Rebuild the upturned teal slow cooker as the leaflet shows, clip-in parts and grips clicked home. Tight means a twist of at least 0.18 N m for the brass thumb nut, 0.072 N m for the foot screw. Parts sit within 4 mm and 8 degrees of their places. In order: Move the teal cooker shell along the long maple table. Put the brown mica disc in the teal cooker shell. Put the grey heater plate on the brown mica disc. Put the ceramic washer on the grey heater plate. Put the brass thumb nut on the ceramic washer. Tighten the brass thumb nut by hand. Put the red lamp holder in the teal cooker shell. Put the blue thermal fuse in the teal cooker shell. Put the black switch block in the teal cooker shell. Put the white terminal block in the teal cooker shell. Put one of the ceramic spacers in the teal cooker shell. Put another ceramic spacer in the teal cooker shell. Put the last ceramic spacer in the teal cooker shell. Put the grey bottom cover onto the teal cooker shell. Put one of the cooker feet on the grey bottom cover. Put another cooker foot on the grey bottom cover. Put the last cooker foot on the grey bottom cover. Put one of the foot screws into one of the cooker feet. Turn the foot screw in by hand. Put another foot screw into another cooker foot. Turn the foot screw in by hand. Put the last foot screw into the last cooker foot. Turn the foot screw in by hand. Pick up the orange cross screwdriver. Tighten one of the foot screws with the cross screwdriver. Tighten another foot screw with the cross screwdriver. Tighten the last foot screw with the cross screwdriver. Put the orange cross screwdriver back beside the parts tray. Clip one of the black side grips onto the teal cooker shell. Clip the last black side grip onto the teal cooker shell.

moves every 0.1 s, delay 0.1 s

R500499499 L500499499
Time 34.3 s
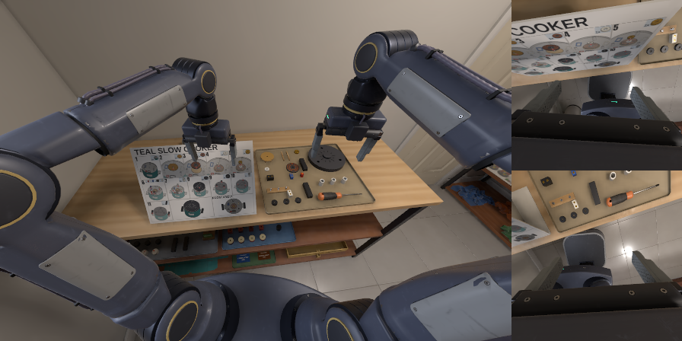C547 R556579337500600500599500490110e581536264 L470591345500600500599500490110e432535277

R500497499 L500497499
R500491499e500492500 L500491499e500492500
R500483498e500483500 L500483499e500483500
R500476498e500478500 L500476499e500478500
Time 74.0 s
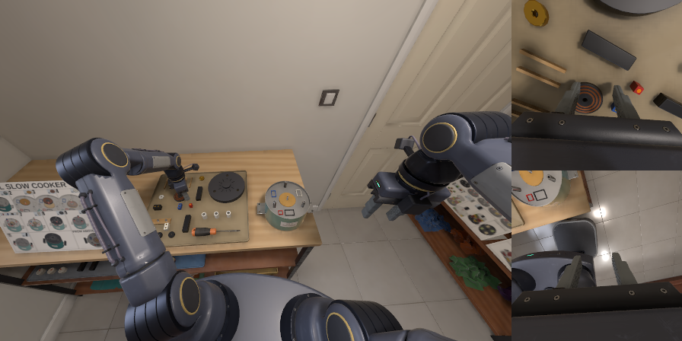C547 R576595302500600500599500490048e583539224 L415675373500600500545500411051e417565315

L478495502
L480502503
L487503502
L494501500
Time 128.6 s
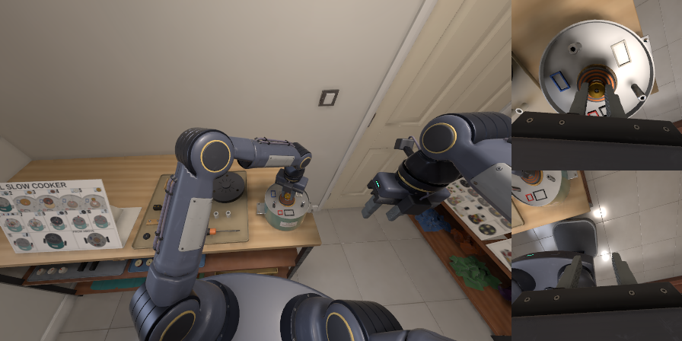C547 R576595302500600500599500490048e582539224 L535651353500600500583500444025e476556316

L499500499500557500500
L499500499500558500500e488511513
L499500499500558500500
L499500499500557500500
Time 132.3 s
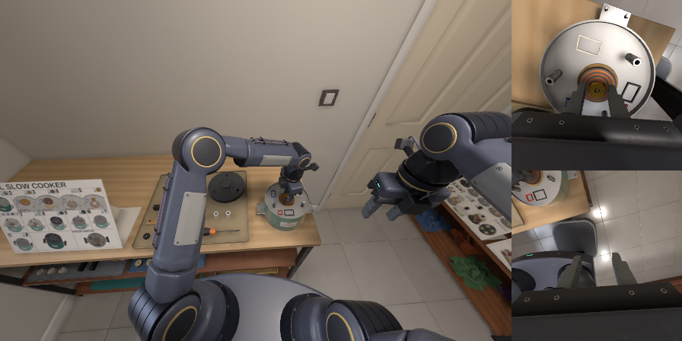C547 R576595302500600500599500490048e582539224 L535651353500600500534500406034e472559319

L499499499500440500500
L499500499500440500500
L499500499500445500484
L499499499500465499500
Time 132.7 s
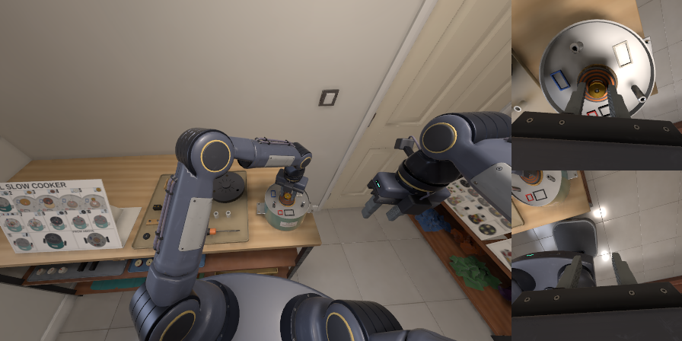C547 R576595302500600500599500490048e582539224 L535651353500600500594500465034e477556315

L499499500501486499500
hold
L499500499500504500500
L499500499500523500500
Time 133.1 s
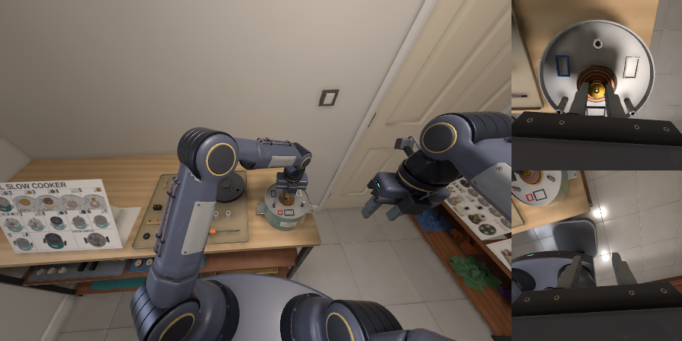C547 R576595302500600500599500490048e582539224 L535651353500600501600500496025e479555313

L499500499500544500490
L499500499500553500500
L499500499500555501500
L499501499500556501500
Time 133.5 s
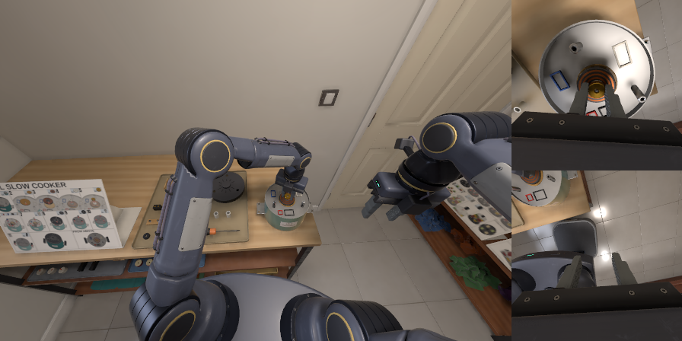C547 R576595302500600500599500490048e582539224 L535651353500600500585500447025e476556316

L499501499500556500500
L499501499500556500500
L499501499500556500500
L499501499500556500500
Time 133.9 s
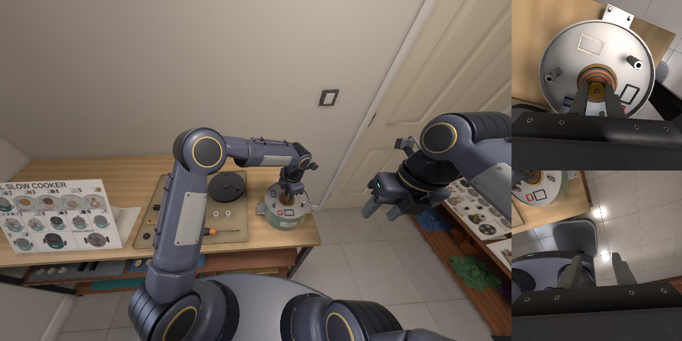C547 R576595302500600500599500490048e582539224 L535651353500600500519500402025e471560320

L499501499500557500500e490513513
L499502499500555500500
L499502499500555500500
L499502499501556500500
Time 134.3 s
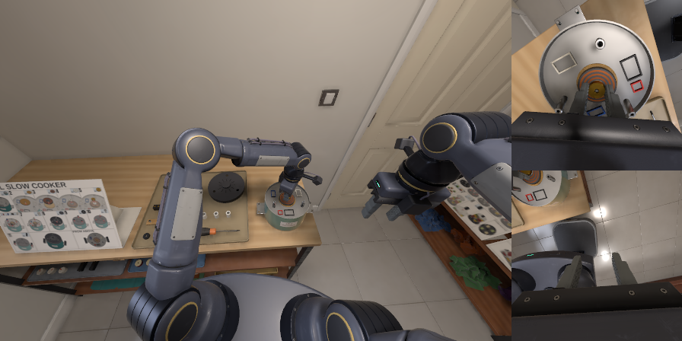C547 R576595302500600500599500490048e582539224 L535651353500600500442500419025e467564325

L499502499501553500500
L499502499500534500500
L499502499500513500500
hold
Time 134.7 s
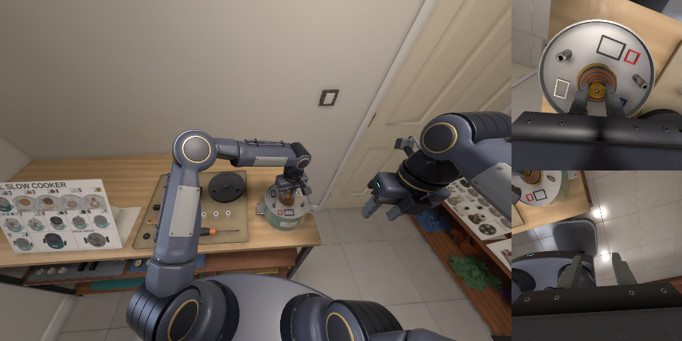C547 R576595302500600500599500490048e582539224 L535651353500600500403500474025e465567328

hold
L499502499500507500500
L499502499500512500500
L499502499500510500500
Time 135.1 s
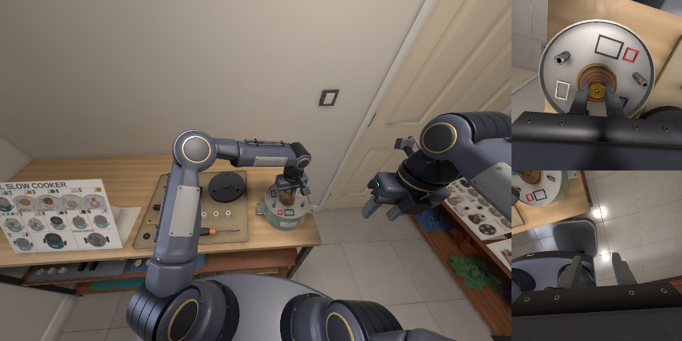C547 R576595302500600500599500490048e582539224 L535651353500600500402500480025e464568328

hold
hold
L499501499500500500510
L499499499500500500508
L498493499
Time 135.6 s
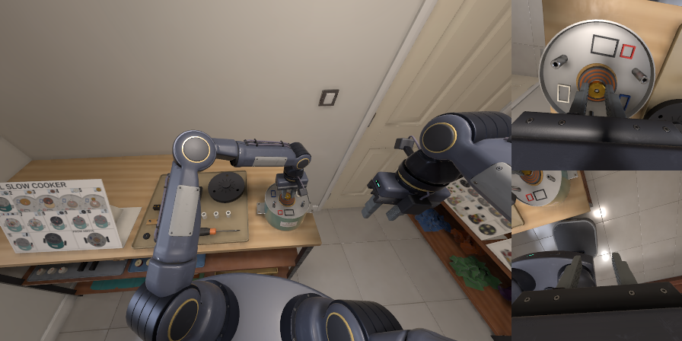C547 R576595302500600500599500490048e582539224 L535651353500600500401500488025e464568329

L497485499
L490473499500497500500
L480466500500493500491
L465473501500487500500e470483489
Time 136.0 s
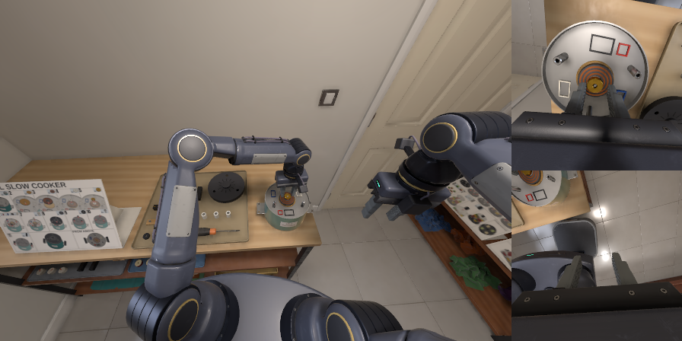C547 R576595302500600500599500490048e582539224 L532643353500600500401500485027e460563325

L451485502500483500500
L443495503499480500500
L444501502499480500500
L443505502500480501500
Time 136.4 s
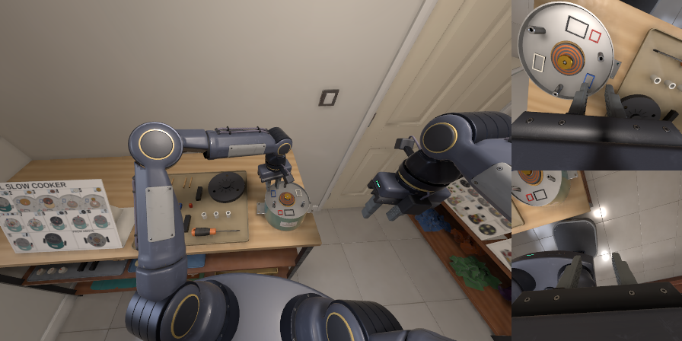C547 R576595302500600500599500490048e582539224 L515638354501600500406501465026e447558321

L444507502500480501500
L444509502500480500500
L444511502500480500500
L445513502500480500500
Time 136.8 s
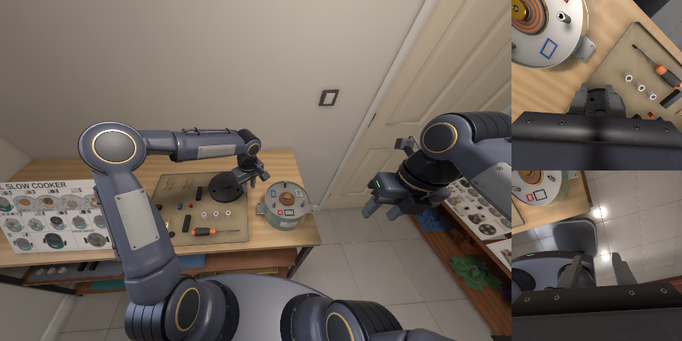C547 R576595302500600500599500490048e582539224 L492641355500600500421500439026e433553312

L446515502500480500500
L446517502500480500500
L448517502500480500500
L447518502500480501500
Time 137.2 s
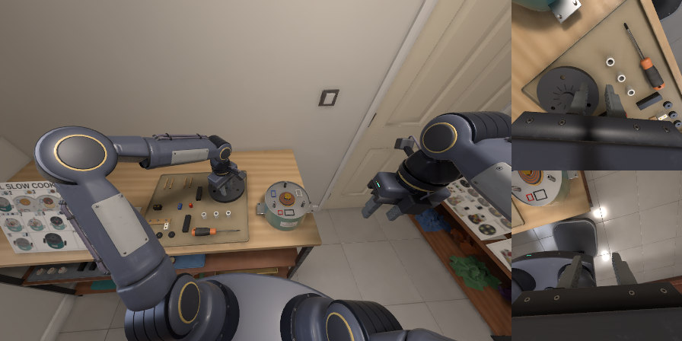C547 R576595302500600500599500490048e582539224 L469647357501600500442501418026e424551304

L447518502500480501500e483504492
L448517502500480500500
L447517502500481500500
L449519502500481500500
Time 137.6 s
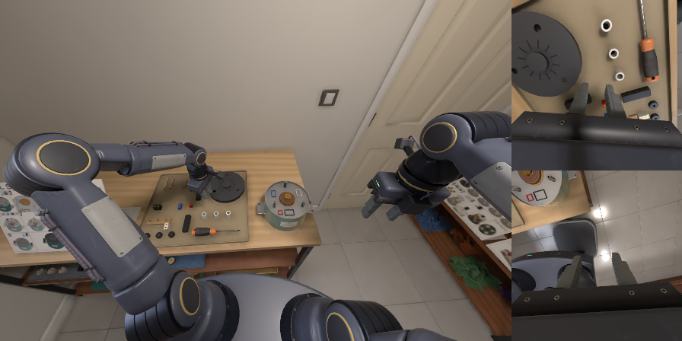C547 R576595303500600500599500490048e582539224 L446655358500600500469500405026e417552300

L453522502500482500500
L464526501500487501500
L477529500500492501500
L490525500500496500500
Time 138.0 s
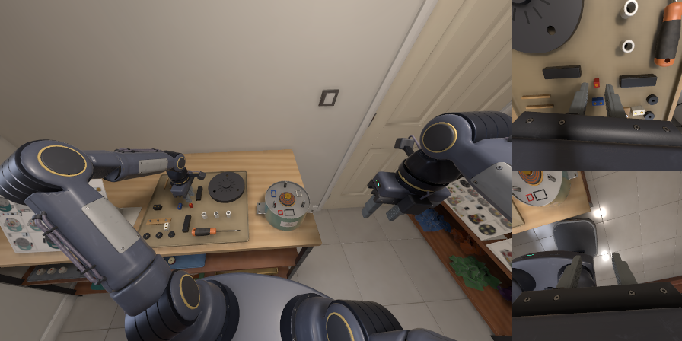C547 R576595303500600500599500490048e583539224 L427665359500600500494500400026e412556301

L497517500501498500500
L499509499
hold
hold
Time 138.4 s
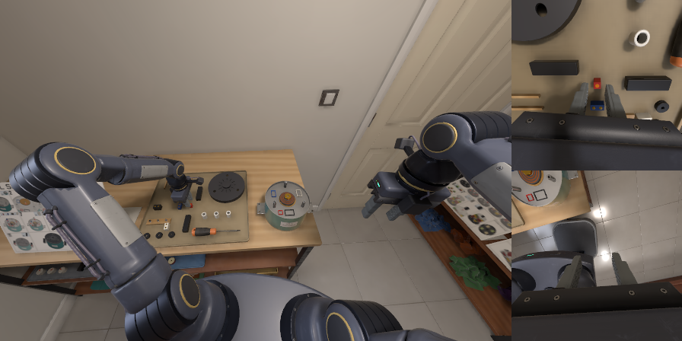C547 R576595302500600500599500490048e583539224 L424673359500600500498500400026e410560304

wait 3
L501499499
L502499499
hold
hold
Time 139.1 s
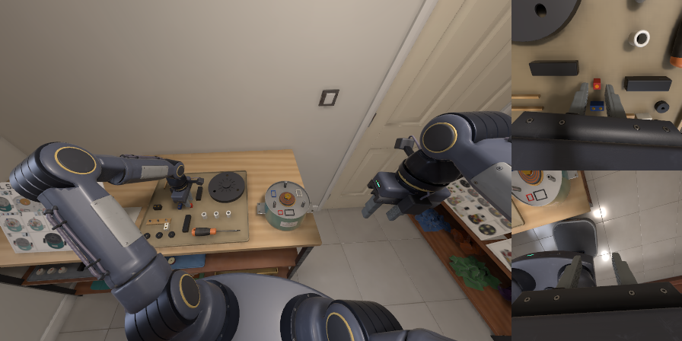C547 R576595302500600500599500490048e583539224 L424673359500600500498500400026e410559304

hold
L499502499500496500500
L499505499500493500500
L499509499500493500500
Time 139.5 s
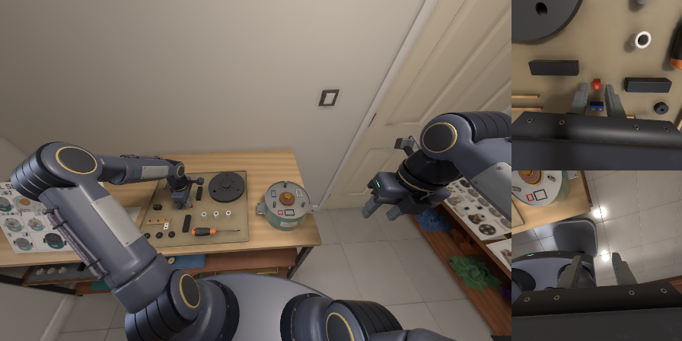C547 R576595302500600500599500490048e583539224 L424674359500600500501500400026e410560305

L500511499500496500500
L500511499
L500509499
L500505499
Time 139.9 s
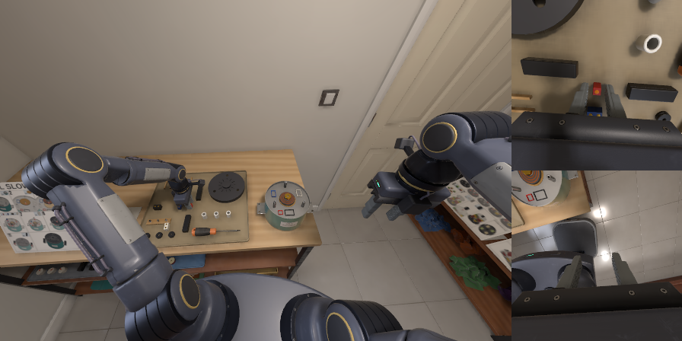C547 R576595302500600500599500490048e583539224 L424679359500600500506500400026e410562307

hold
hold
L500499499500500501474
hold
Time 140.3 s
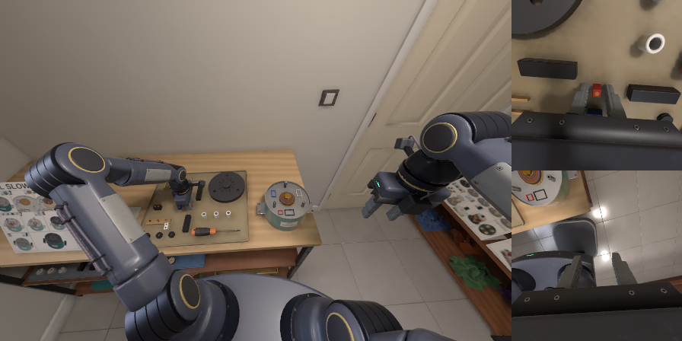C547 R576595302500600500599500490048e583539224 L424679359500600500506500400026e410563308

hold
hold
hold
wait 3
L501493499
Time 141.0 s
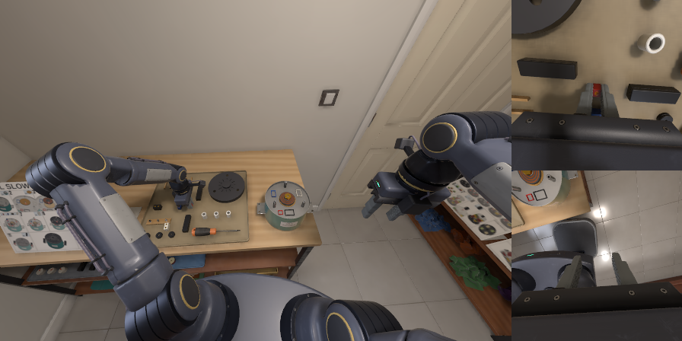C547 R576595302500600500599500490048e583539224 L424679359499600500506500400012e410562308

L501485499500499499500
L505473498500498499500
L509464497500496500500
L520460495500492500500
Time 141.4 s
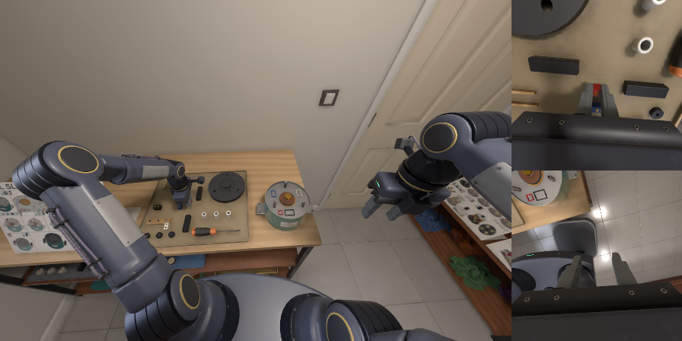C547 R576595302500600500599500490048e583539224 L425671359500600500509500400012e411559305

L530462492500487500500
L540469491500483500500
L545477490500481500500
L548481489499479500500
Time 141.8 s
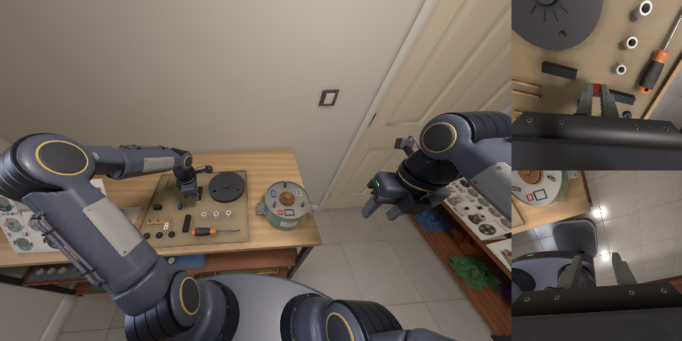C547 R576595303500600500599500490048e583539224 L441656355500600501532501405012e420548298

L549482488500479499500
L549483488500479499500
L548483488500479500500
L548483489500478500500
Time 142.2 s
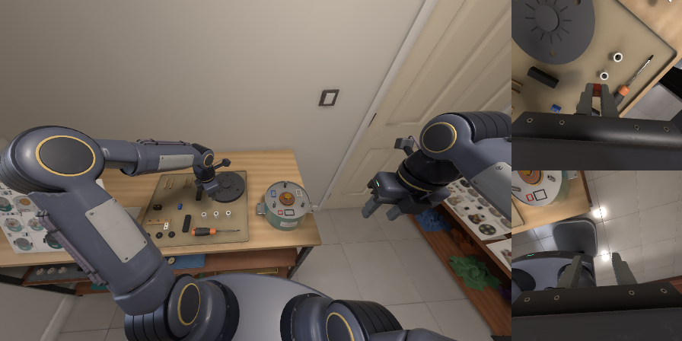C547 R576595303500600500599500490048e582539224 L459650352500600500556500417012e426545297

L549483489500478499500
L550483488500478499500e517497505
L549484488500479500500
L550486489500479500500
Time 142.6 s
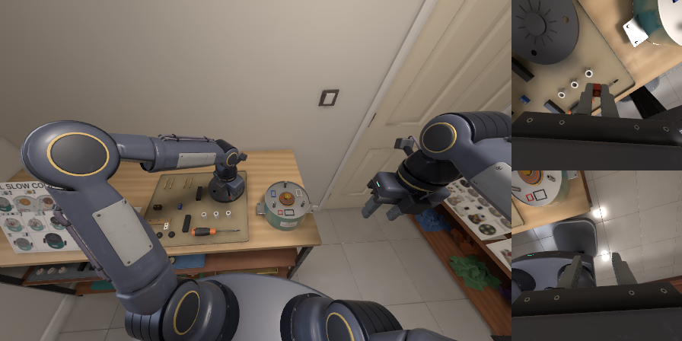C547 R576595303500600500599500490048e582539224 L480643347500600500579501439012e434543298

L550489488500478499500
L550492488500478499500
L550494488500479499500
L552496488500479500500
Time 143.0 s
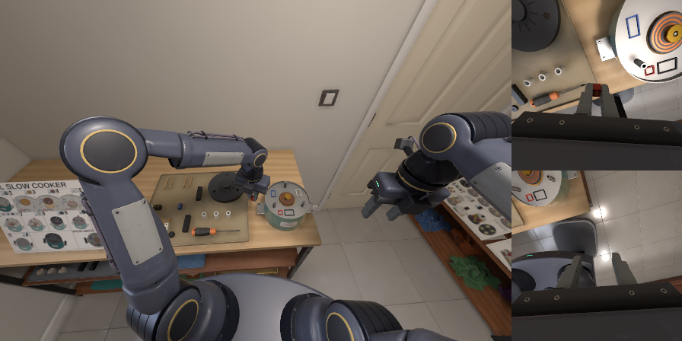C547 R576595303500600500599500490048e582539224 L502639343500600500594500467012e445542301

L551498488500479500500
L545501489500481499500
L539504490500483499500
L523508494500489499500
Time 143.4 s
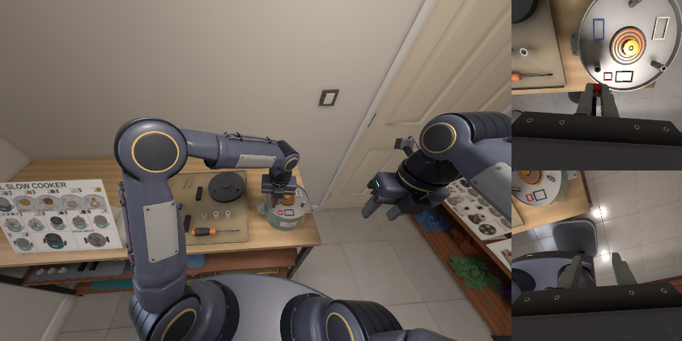C547 R576595303500600500599500490048e582539224 L522639338500600500600500496012e460544305

L509510497
L501506499
L500501499
hold
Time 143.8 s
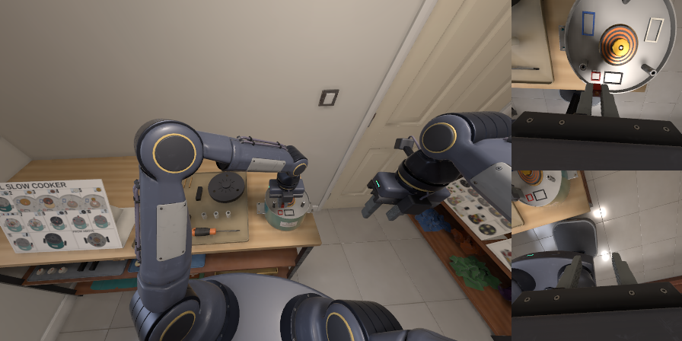C547 R576595302500600500599500490048e582539224 L527642337500600500600500502012e466546306

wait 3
L498500499
L497500499
hold
hold
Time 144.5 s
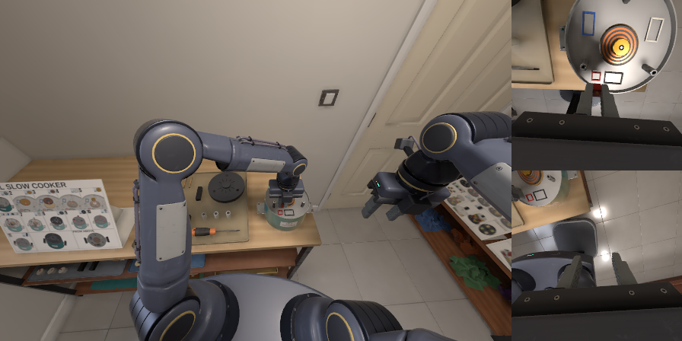C547 R576595302500600500599500490048e582539224 L527642337500600500600500502012e465546306

hold
L499506499
L499513499501501500500
L499520499501502500500
L499523499500503500500
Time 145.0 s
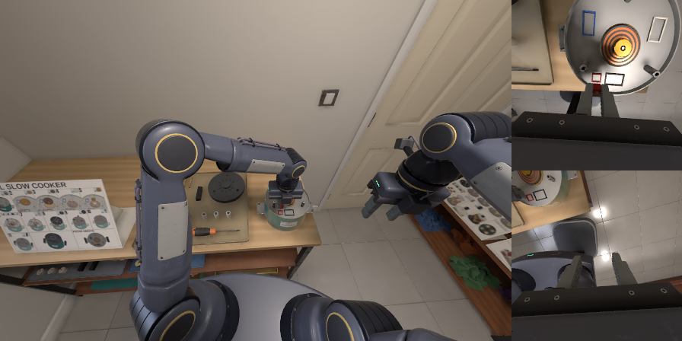C547 R576595303500600500599500490048e582539224 L526645338500600500600500502012e466546307

L499519499500502500500
L499512499
L499507499
L499506499
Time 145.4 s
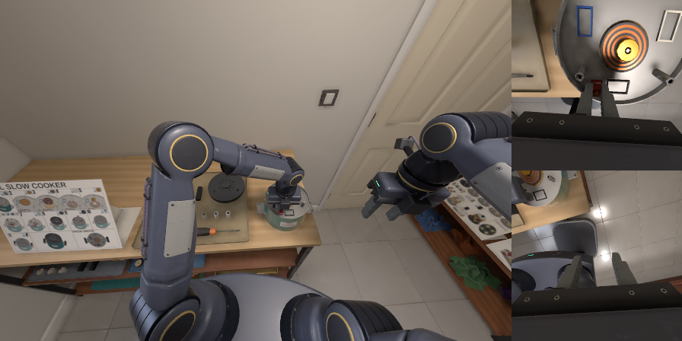C547 R576595302500600500599500490048e582539224 L526653337500600500600500499012e469549309

hold
hold
L499505499
L499508499
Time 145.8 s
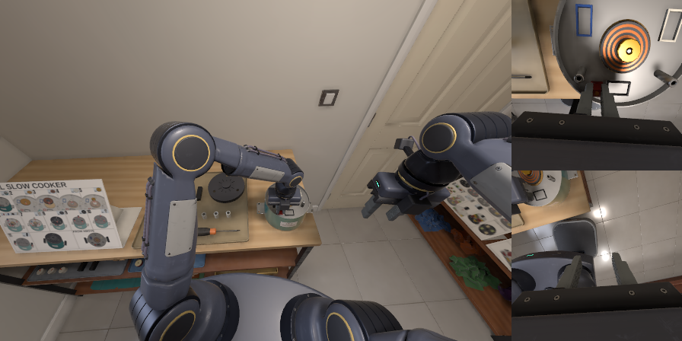C547 R576595303500600500599500490048e582539225 L527654338500600501600500499012e469549310

L499510499
L499512499
L499513499
L499512499
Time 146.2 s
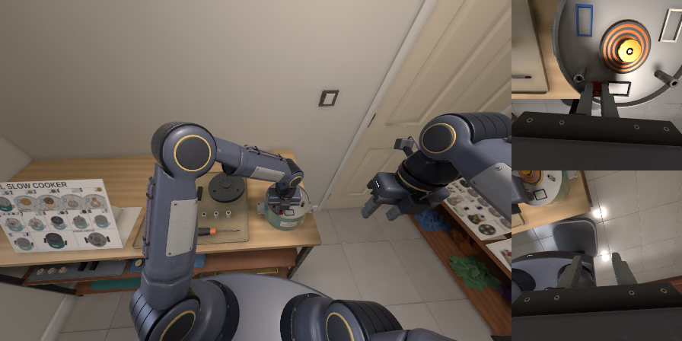C547 R576595303500600500599500490048e582539225 L527654338500600501600500499012e470549311

L499509499
L499506499
L499502499
L499499499
L499498499
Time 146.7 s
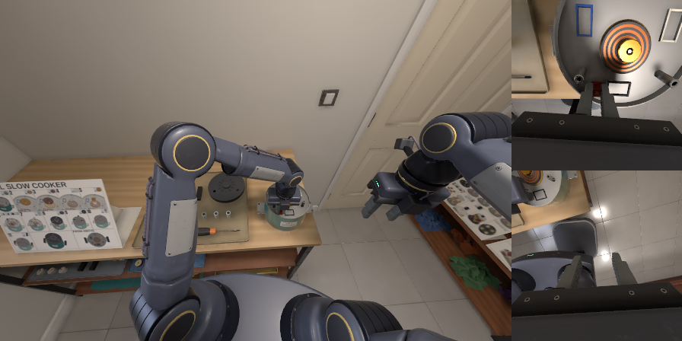C547 R576595303500600500599500490048e582539225 L526654338500600500600500499012e469549310

hold
hold
L499498499501500500510
L499498499501500500506
hold
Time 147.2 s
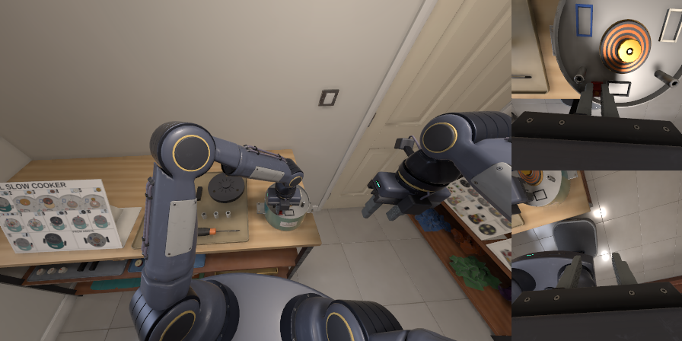C547 R576595302500600500599500490048e582539224 L526654337500600500600500499012e469549310

L499498499500500500500
hold
hold
L499496499
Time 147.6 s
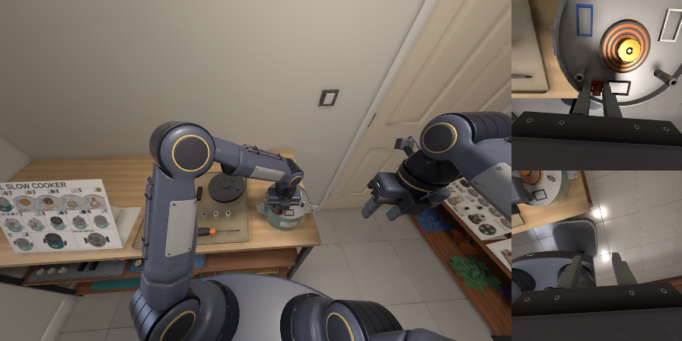C547 R576595302500600500599500490048e582539224 L526654338500600500600500499018e469549310

L499490499
L496480500
L490468501e481491491
L477465503500499500509
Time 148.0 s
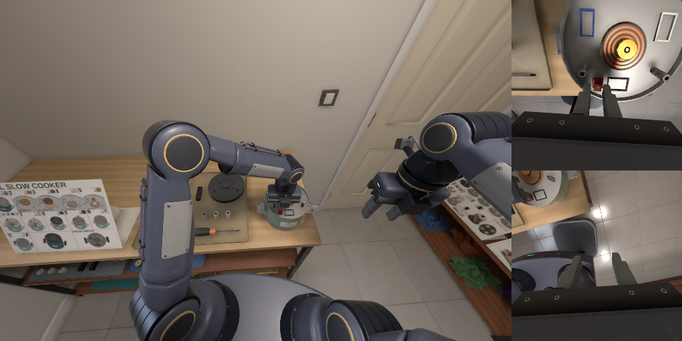C547 R576595302500600500599500490048e582539224 L525648338500600500600500499018e467547308

L462472506
L451484508
L446495509
L445503509500499500500
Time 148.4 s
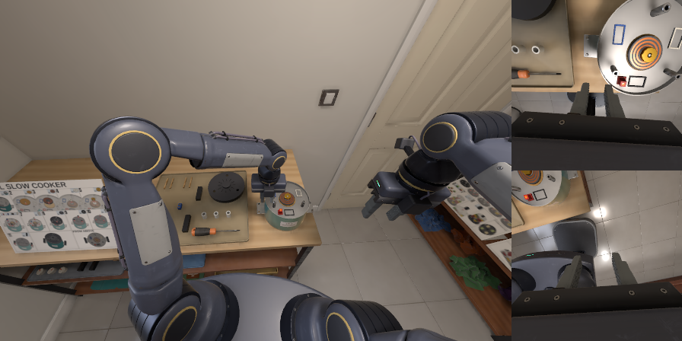C547 R576595303500600500599500490048e582539224 L509638341500600501600500500027e454542302

L446507509
L446510509
L447511508500499501500
L447512508
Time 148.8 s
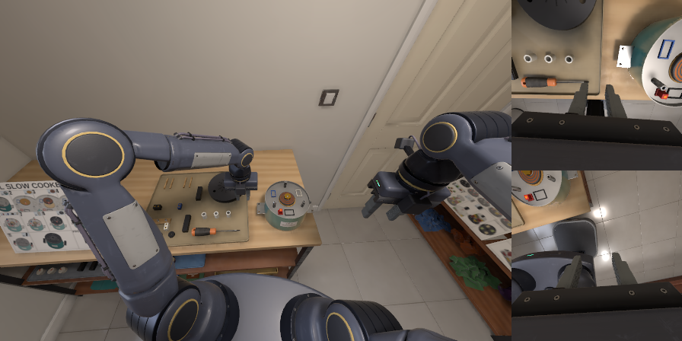C547 R576595303500600500599500490048e582539224 L487641345500600501600500501027e442541297

L448513509500499500500
L448515509
L448515509500499500500
L448514508
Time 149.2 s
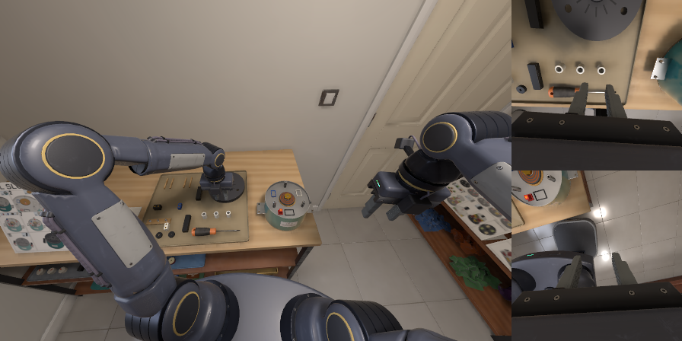C547 R576595303500600500599500490048e582539224 L462648349500600500600500502027e432542294

L447514508
L448514509500499501500
L448515509
L449514508500499500500
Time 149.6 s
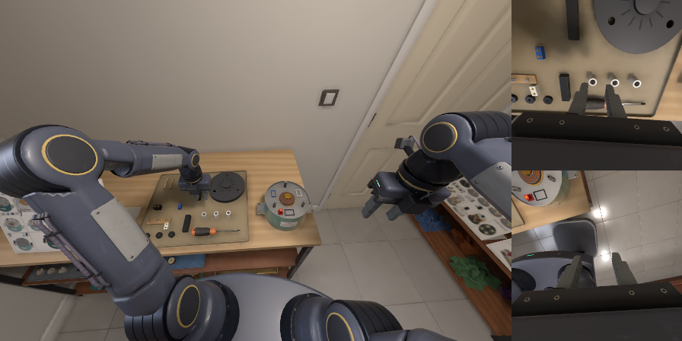C547 R576595303500600500599500490048e582539224 L439655353500600499600500503027e426544296

L448514508501499500500
L450516508
L453520508e481516512
L463524506500499500500
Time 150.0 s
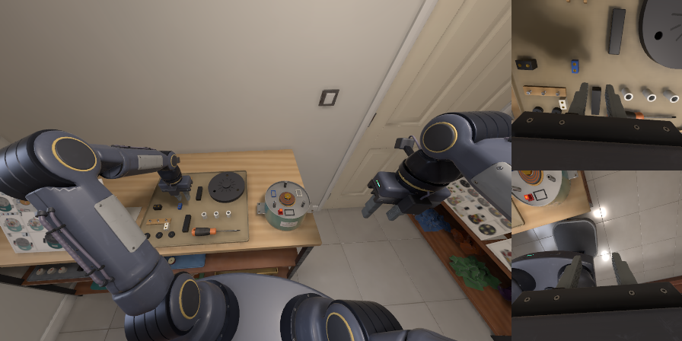C547 R576595303500600500599500490048e583539224 L421661356500600500600500504027e421548298

L476528503
L487528501
L495521500
L498512500
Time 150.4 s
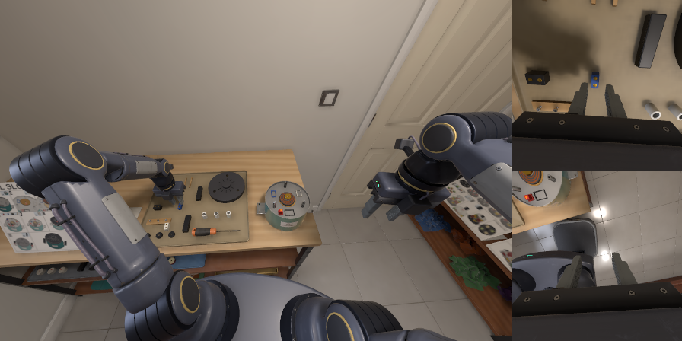C547 R576595302500600500599500490048e583539224 L411673358501600499600499505027e415556304

L500504500
hold
L501499499
hold
hold
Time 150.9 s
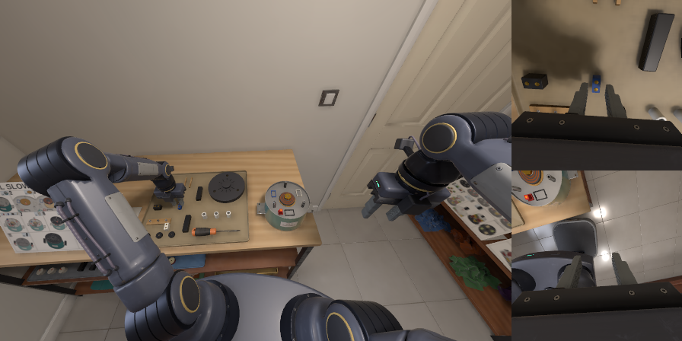C547 R576595302500600500599500490048e583539224 L411675358500600500600500505027e415557306

hold
L502499499
hold
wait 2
L499504499500499501500
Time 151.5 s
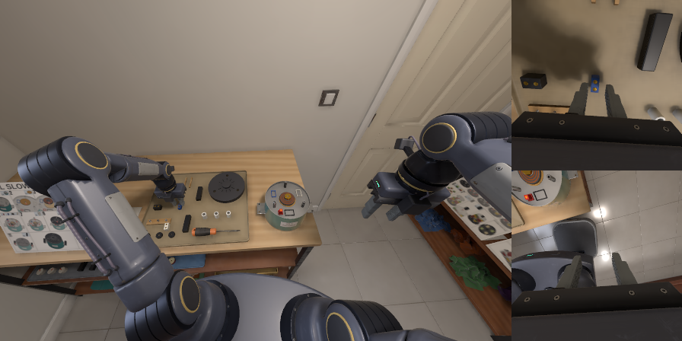C547 R576595302500600500599500490048e583539224 L411675358500600500600500505027e415557306

L498509499500498501500
L498512499
L499511499
L500506499
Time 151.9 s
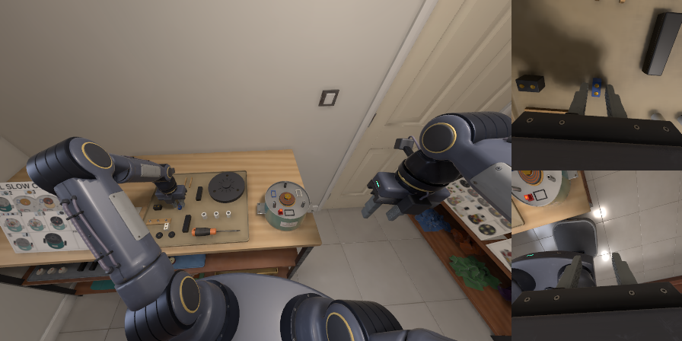C547 R576595303500600500599500490048e583539224 L411679358500600500600501507027e415559308

hold
hold
L500499499501500500473
hold
L500499499500500500500
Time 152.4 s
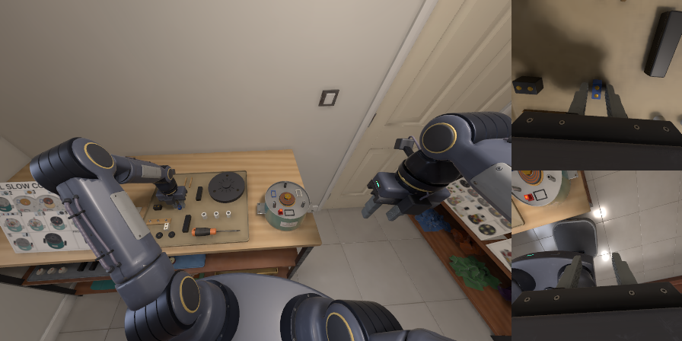C547 R576595302500600500599500490048e583539224 L411680358499600500600501507027e414560309

L501499499
hold
hold
hold
